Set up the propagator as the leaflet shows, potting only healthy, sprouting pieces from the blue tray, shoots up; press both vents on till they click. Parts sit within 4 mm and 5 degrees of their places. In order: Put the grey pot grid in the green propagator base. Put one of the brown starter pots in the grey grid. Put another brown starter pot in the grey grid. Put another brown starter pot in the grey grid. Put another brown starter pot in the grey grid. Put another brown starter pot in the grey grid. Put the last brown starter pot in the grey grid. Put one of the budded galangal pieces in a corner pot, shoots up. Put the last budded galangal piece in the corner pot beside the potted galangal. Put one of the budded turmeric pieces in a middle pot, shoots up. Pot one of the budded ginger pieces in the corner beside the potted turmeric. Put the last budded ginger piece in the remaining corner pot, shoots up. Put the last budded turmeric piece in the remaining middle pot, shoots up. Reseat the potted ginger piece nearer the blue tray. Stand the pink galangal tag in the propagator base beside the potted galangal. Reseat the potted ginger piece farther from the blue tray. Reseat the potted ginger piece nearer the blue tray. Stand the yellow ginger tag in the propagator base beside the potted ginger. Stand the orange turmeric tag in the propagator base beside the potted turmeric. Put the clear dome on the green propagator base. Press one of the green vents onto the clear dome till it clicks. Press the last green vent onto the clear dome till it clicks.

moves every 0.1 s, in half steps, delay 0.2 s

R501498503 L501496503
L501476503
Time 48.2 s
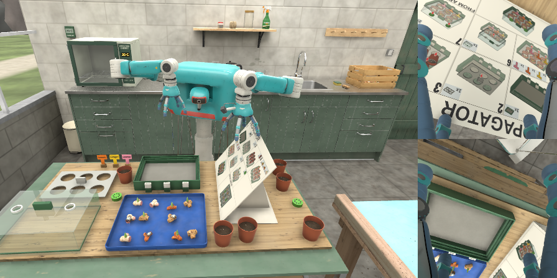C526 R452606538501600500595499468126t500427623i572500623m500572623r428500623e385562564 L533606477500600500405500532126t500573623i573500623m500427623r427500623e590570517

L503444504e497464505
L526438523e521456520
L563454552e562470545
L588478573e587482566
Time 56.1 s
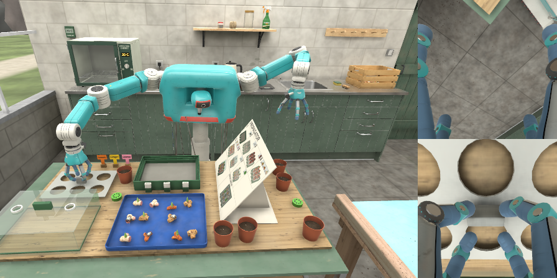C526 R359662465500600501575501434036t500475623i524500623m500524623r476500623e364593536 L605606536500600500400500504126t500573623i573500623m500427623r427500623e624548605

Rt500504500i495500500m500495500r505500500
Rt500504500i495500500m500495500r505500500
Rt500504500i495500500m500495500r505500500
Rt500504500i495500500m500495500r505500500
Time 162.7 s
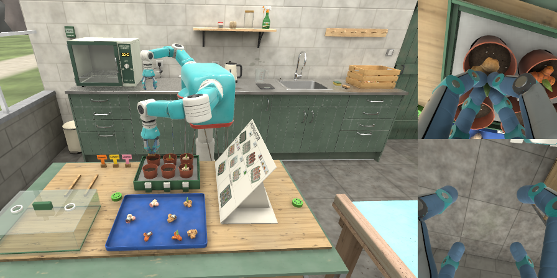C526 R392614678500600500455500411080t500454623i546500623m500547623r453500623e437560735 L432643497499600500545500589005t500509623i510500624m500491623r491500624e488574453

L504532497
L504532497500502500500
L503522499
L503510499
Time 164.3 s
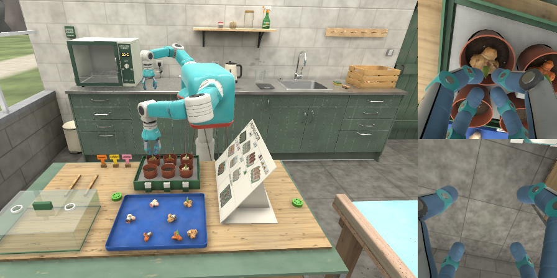C526 R392614678500600500455500411080t500454623i546500623m500547623r453500623e437560735 L435641493500600500544500590024t500520623i519500624m500482623r482500623e493572453

L576516402501482498500i501500500
L577526401500482500500
L576530402500482500500
L576530402500482500500
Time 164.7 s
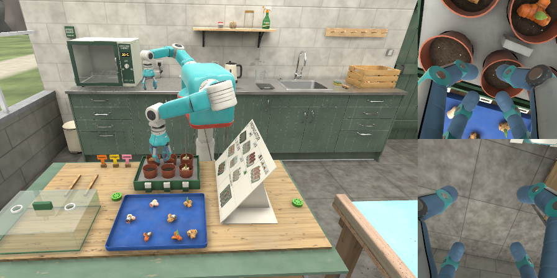C526 R392614678500600500455500411080t500454623i546500623m500547623r453500623e437560735 L450643473500600500532500595030t500522623i522500623m500478623r478500623e514560456

L574530401500482500500
L574528401498484499500
L572528405498484499500
L566526416500484500500
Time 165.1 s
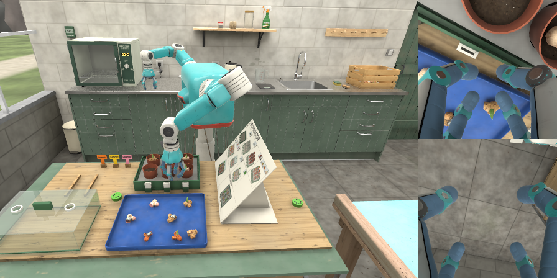C526 R392614678500600500455500411080t500454623i546500623m500547623r453500623e437560735 L467650451501600500519500598030t500522623i522500623m500478623r478500623e522553461

L552520435500488500500
L536512456498492499500
L519504478
hold
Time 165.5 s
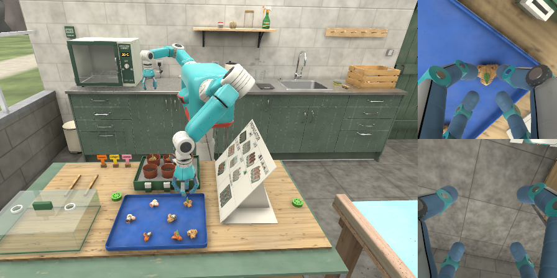C526 R392614678500600500455500411080t500454623i546500623m500547623r453500623e437560735 L478655436501600500510500599030t500522623i522500623m500478623r478500623e523552462

L500498500500500500500
hold
L499502502t500495500i495500500m500505500r504500500
L499516502i494500500m500506500r505500500
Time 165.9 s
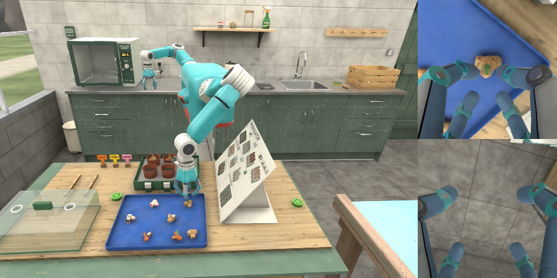C526 R392614678500600500455500411080t500454623i546500623m500547623r453500623e437560735 L479655435501600500510500600030t500522623i522500623m500478623r478500623e523552462

L499532502t500495500
L499534502502500501500t500495500i494500500m500506500r505500500
L501528503t500495500i494500500m500506500r505500500
L501514503499500502500t500495500i494500500m500506500r505500500
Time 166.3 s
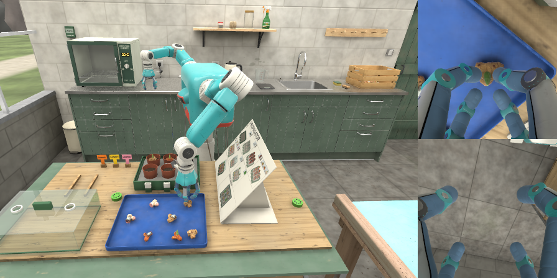C526 R392614678500600500455500411080t500454623i546500623m500547623r453500623e437560735 L479661435501600501510499600018t500516623i516500624m500484624r483500623e521555460

Lt500495500i494500500m500506500r505500500
L500498500t500495500i494500499m500506499r505500500
Lt500495500i493500499m500507499r505500500
Lt500499499i495500499m500502499r506500499
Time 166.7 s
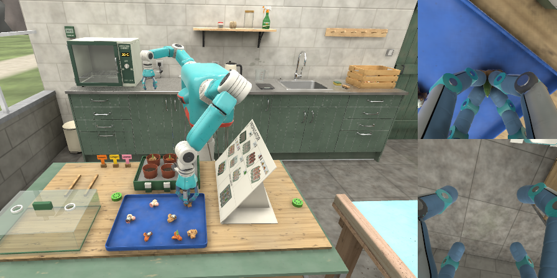C526 R392614678500600500455500411080t500454623i546500623m500547623r453500623e437560735 L478663436500600500510500600006t500510624i510500624m500490624r488500623e521556459

Lt500497498i497500498m500504498r503500498
Lt500495497i493500496m500507496r506500497
Lr505500497
hold
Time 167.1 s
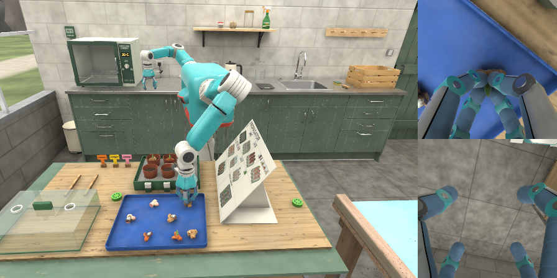C526 R392614678500600500455500411080t500454623i546500623m500547623r453500623e437560735 L478663436500600500510500600005t500509624i509500624m500491624r490500623e521557459

Li494500497
L502494501500498500500
L498474504500486500500
L489452508500468500500
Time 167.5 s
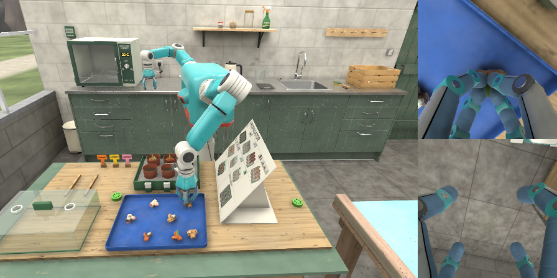C526 R392614678500600500455500411080t500454623i546500623m500547623r453500623e437560735 L478663436500600500509500600005t500509623i508500624m500491624r490500623e521556459

L475444521500444500500e517484511
L461450534500424500500
L450460541500416500500
L447468544501414498500
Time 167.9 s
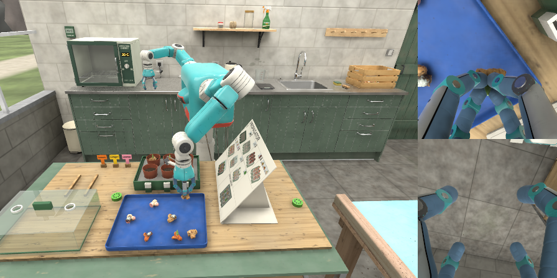C526 R392614678500600500455500411080t500454623i546500623m500547623r453500623e437560735 L473653440500600500470500595004t500509623i508500623m500491624r490500623e524553462

L443474546500412500500
L444478549500410500500
L444478549500412500500
L442478548500412500500
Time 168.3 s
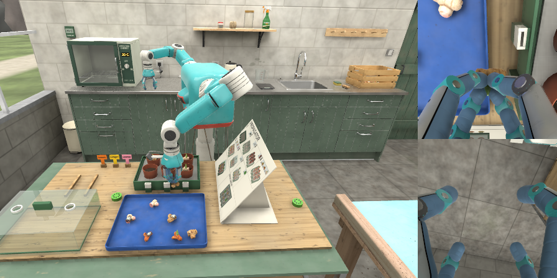C526 R392614678500600500455500411080t500454623i546500623m500547623r453500623e437560735 L461647450500600500417500556004t500509623i508500623m500491624r490500623e521554460

L442478548500412500500
L444480549500412500500
L444480549500410500500
L442480548500412500500
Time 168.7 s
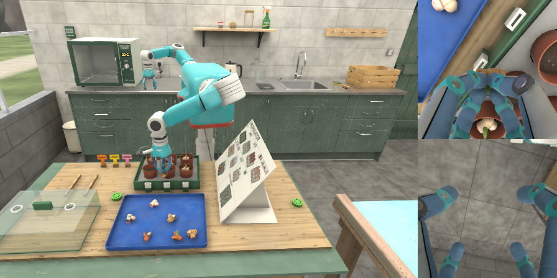C526 R392614678500600500455500411080t500454623i546500623m500547623r453500623e437560735 L448643461500600500400500494004t500509623i508500623m500491624r490500623e514560457

L447488546500418500500
L453496540500424500500
L467508527500444500500e457520495
L482520515500466500500e472514496
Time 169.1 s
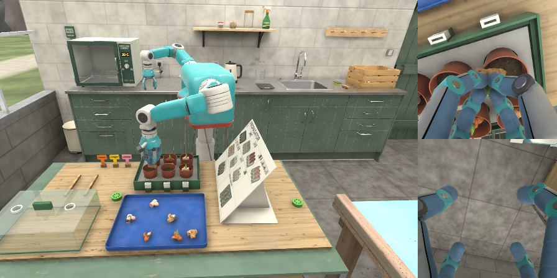C526 R392614678500600500455500411080t500454623i546500623m500547623r453500623e437560735 L436641471499600500422499437004t500509623i508500623m500491624r490500623e504567453

L493514508500484500500
hold
hold
hold
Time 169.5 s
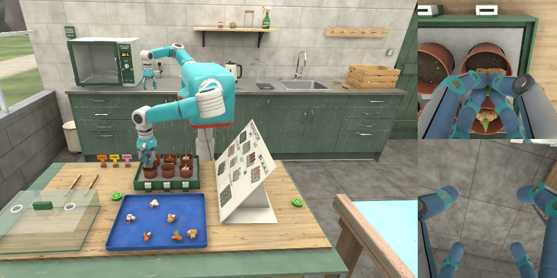C526 R392614678500600500455500411080t500454623i546500623m500547623r453500623e437559735 L434644473500600500433500425004t500509623i508500623m500491624r490500623e500569453

L504508505
L505520507
L504528505
L504528502
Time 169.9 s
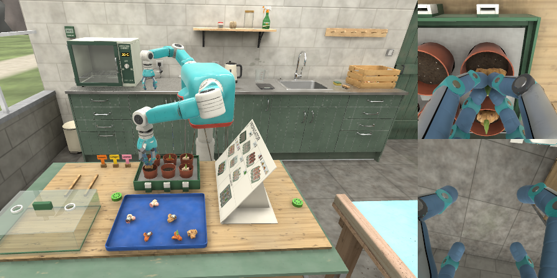C526 R392614678500600500455500411080t500454623i546500623m500547623r453500623e437559735 L434646474500600500433500425004t500509623i508500623m500491624r490500623e499570453

L502518501
hold
hold
hold
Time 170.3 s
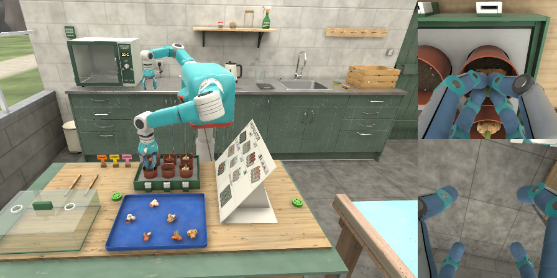C526 R392614678500600500455500411080t500454623i546500623m500547623r453500623e437559735 L434650474499600500433499426004t500509623i508500623m500491624r490500623e499572453

L502500501t500498500i497500499m500503499r503500499
L503496499t500501500i499500500m500501500r500500501
L501494498t500501500i502500500m500498500r498500500
L500492500t500503499i503500499m500497499r497500499
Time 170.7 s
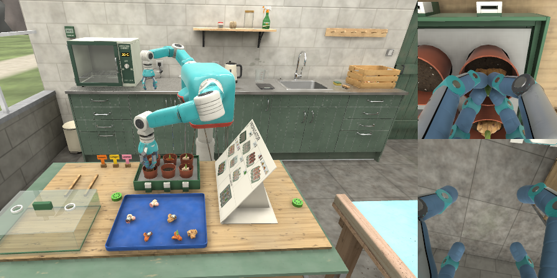C526 R392614678500600500455500411080t500454623i546500623m500547623r453500623e437559735 L434649474500600500433500426005t500509624i508500624m500491624r490500624e499572453

L502482501t500504499i504500499m500496499r496500499
L503468499t500508500i509500500m500492500r492500500
L507450488500506500500t500510500i511500500m500489500r490500500
L515444467500514500500
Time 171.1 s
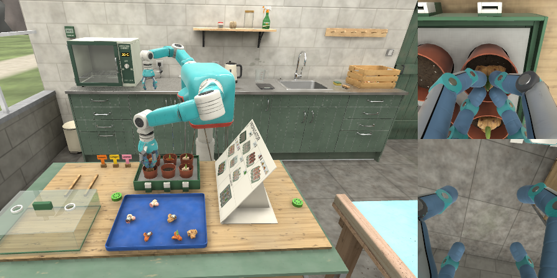C526 R392614678500600500455500411080t500454623i546500623m500547623r453500623e437559735 L434646474500600500433500426013t500514623i512500623m500487623r486500623e500570453

L534466434500524500500i506500500
L547492405500534500500
L556514394500538500500m500499500
L556522389500540500500
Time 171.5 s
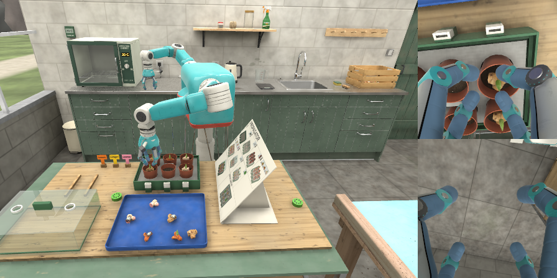C526 R392614678500600500455500411080t500454623i546500623m500547623r453500623e437559735 L441639460500600500421500438029t500521623i521500623m500478623r478500623e509563455

L556526389500540500500
L555528391500540500500
L556528394498540499500
L557528392498540499500
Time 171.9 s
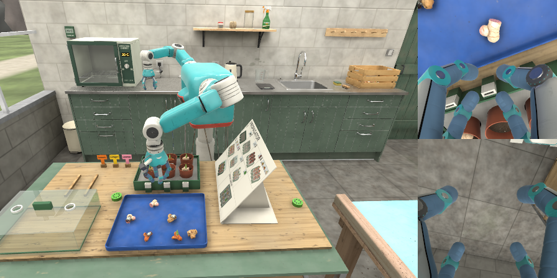C526 R392614678500600500455500411080t500454623i546500623m500547623r453500623e437559735 L453645436500600500407500464030t500522623i522500623m500478623r478500623e515560456

L555528391500540500500
L554528393500540500500
L551526398500540500500
L548522408497536501500
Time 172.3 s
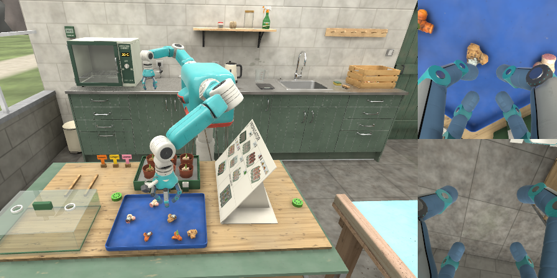C526 R392614678500600500455500411080t500454623i546500623m500547623r453500623e437559735 L465651412500600500400500493030t500522623i522500623m500478623r478500623e513565455

L537516427497528501500
L527510451500518500500
L513504475500510500500
hold
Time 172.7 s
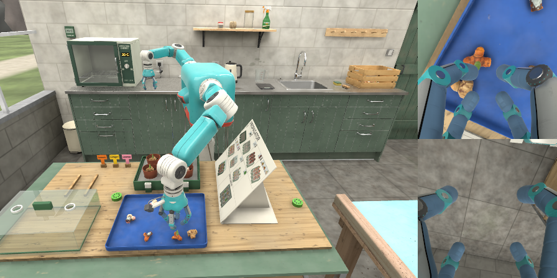C526 R392614678500600500455500411080t500454623i546500623m500547623r453500623e437559735 L473656396500600500401500514030t500522623i522500623m500478623r478500623e508574453

hold
hold
L500518500498498499500t500496500i496500500m500504500r504500500e490508497
L500536500t500495500i495500500m500505500e488518498
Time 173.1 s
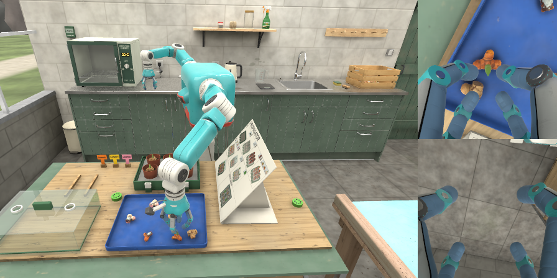C526 R392614678500600500455500411080t500454623i546500623m500547623r453500623e437559735 L474656395500600500401500516030t500522623i522500623m500478623r478500623e508575453

L499536502500498500500t500495500m500505500r504500500e488520498
L500528500t500495500i495500500m500505500r505500500
L500514500500498500500t500495500i495500500m500505500
Lt500495500i495500500m500505500r505500500
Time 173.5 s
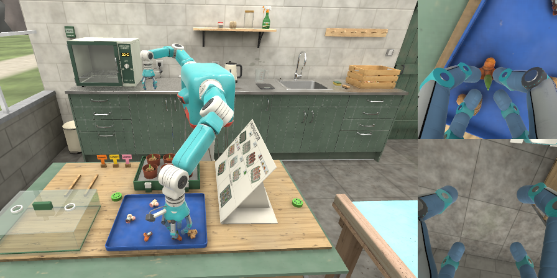C526 R392614678500600500455500411080t500454623i546500623m500547623r453500623e437560735 L473663395500600500401501514019t500516623i517500623m500483623r482500623e505579452

Lt500495500i495500500m500505500r505500500
Lt500495500i495500500m500505500r505500500
Lt500495500i495500500m500506500r505500500
Lt500495500i494500500m500506500r505500500
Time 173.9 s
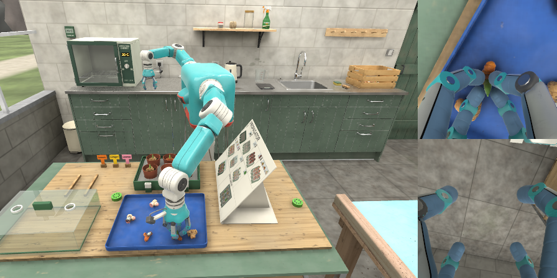C526 R392614678500600500455500411080t500454623i546500623m500547623r453500623e437560735 L473664395501600500401501513008t500510623i512500623m500488624r487500623e505579452

Lt500500499i494500500m500501500r505500500
Lt500499499i497500499m500503498r502500499
Lt500495497i494500496m500509495r506500496
Lm500508496
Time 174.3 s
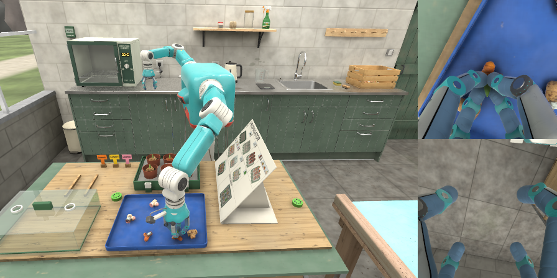C526 R392614678500600500455500411080t500454623i546500623m500547623r453500623e437560735 L473664395501600500401501513006t500509624i508500625m500490624r490500624e505579452

L501496503500502500500
L498474517500516500500
L493452535501534503500
L484448567501558503500
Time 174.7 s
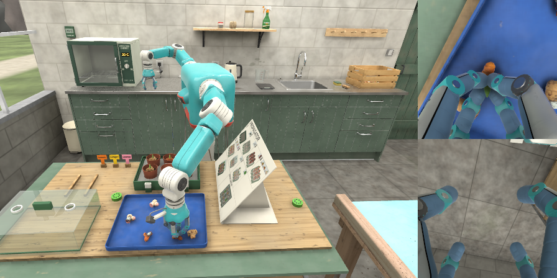C526 R392614678500600500455500411080t500454623i546500623m500547623r453500623e437560735 L473662396501600500402501518004t500508623i508500623m500491624r490500623e506577452

L477456597500576500500
L473464613500586500500
L472470614502586501500
L472472614504584500500
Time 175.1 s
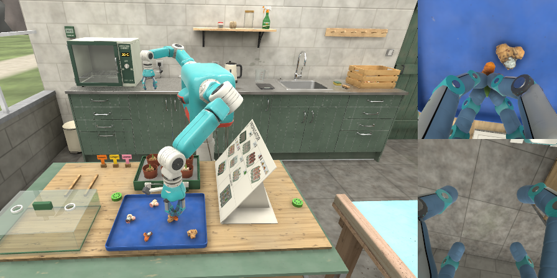C526 R392614678500600500455500411080t500454623i546500623m500547623r453500623e437560735 L468653415500600499425501566004t500508623i508500623m500491624r490500623e515562456

L472470614503586499500
L472470614502586501500
L472470614502586501500
L472472614502586501500
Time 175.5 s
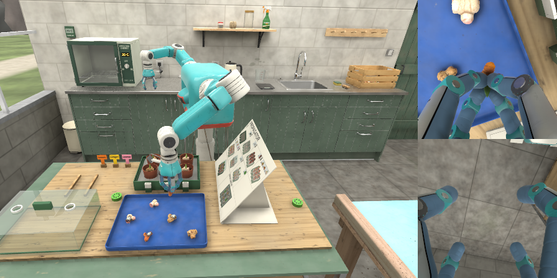C526 R392614678500600500455500411080t500454623i546500623m500547623r453500623e437560735 L462647441500600499481501598004t500508623i508500623m500491624r490500623e520555460

L473474613502584501500
L476478607502580501500
L477486597500572500500
L484504567500550500500
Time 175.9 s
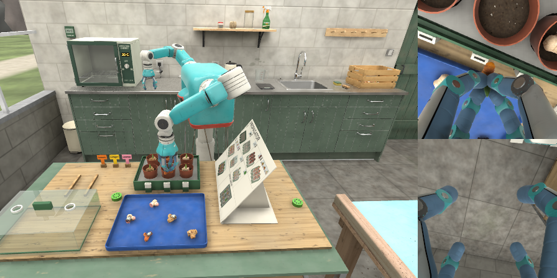C526 R392614678500600500455500411080t500454623i546500623m500547623r453500623e437560735 L456642465499600500544501590004t500508623i508500623m500491624r490500623e520554460

L492520536503530499500
L497516514
hold
L502498501500500500500
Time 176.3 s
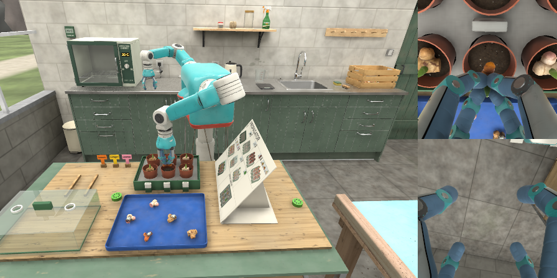C526 R392614678500600500455500411080t500454623i546500623m500547623r453500623e437560735 L453644475500600500567500575004t500508623i508500623m500491624r490500623e516558457

hold
L503502499
L503518499500498500500
L503532499
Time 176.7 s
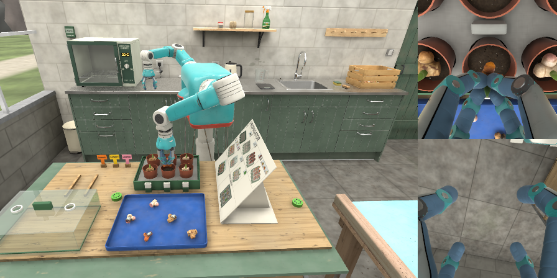C526 R392614678500600500455500411080t500454623i546500623m500547623r453500623e437560735 L454645475500600500567500575004t500508623i508500623m500491624r490500623e516558457

L501532498500498500500
L501522498499498502500
L502510501
L502502501
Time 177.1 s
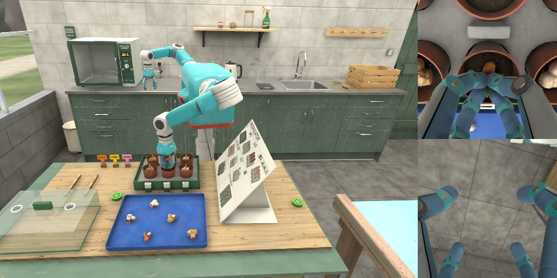C526 R392614678500600500455500411080t500454623i546500623m500547623r453500623e437560735 L454651475499600500566500576004t500508623i508500623m500491624r490500623e514562456

hold
hold
L502500501t500497499i496500498m499505498r504500498
L502496501t500499499i499500499m500502499r501500499
Lt500501500i501500500m500499500r499500500
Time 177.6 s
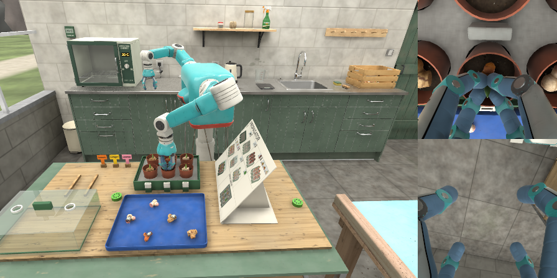C526 R392614678500600500455500411080t500454623i546500623m500547623r453500623e437560735 L454651475499600500565501576004t500508623i508500623m500491624r490500623e514562456

L501494498t500502500i502500500m500498500r498500500
L501482498t500503500i503500500m500497500r497500500
L498468499t500504500i504500500m500496500r496500500
L484458500t500512500i512500500m500489499r489500500
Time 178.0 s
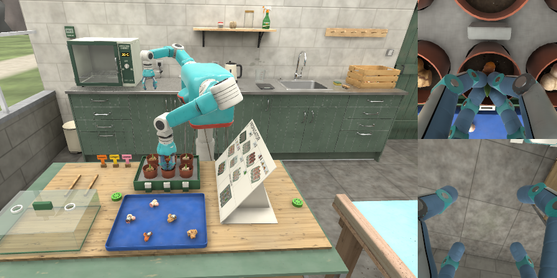C526 R392614678500600500455500411080t500454623i546500623m500547623r453500623e437560735 L454650475499600500565501576008t500510623i510500623m500489624r488500623e514561456

L464456499501500498500r491500500
L437470498
L420488497501502498500e436550479
L429498496m500499500e437540486
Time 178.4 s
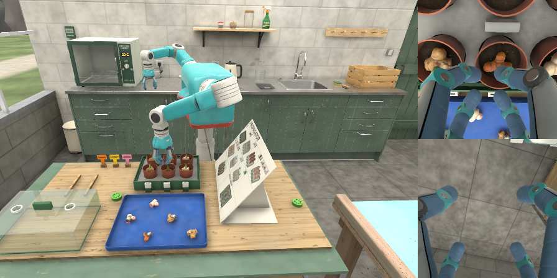C526 R392614678500600500455500411080t500454623i546500623m500547623r453500623e437560735 L446642475500600500565500576028t500521623i520500623m500479623r479500623e510563455

L451500498e454530493
L478498499
hold
hold
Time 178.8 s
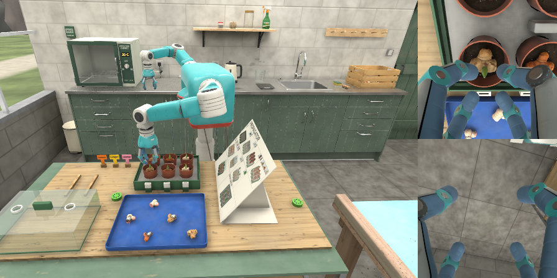C526 R392614678500600500455500411080t500454623i546500623m500547623r453500623e437560735 L434642474501600501566499575030t500522623i522500623m500478623r478500623e501570453

hold
L502518501t500495500i495500500m500504500r504500500
L501536503t500494500
L502538501t500494500i495500500m500505500r505500500
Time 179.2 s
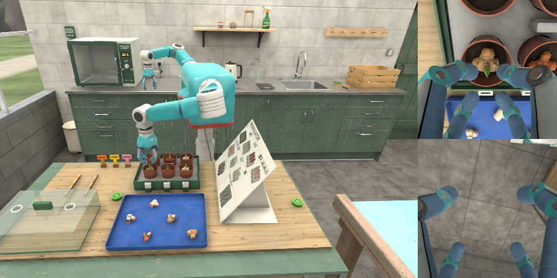C526 R392614678500600500455500411080t500454623i546500623m500547623r453500623e437560735 L434643474500600500566500575029t500521624i521500623m500479623r479500623e500570453

L500528500t500494500i494500500m500505500r505500500
L502514501t500494500i494500500m500505500r505500500
L502502501t500494500i494500500m500505500r505500500
Lt500494500i494500500m500505500r505500500
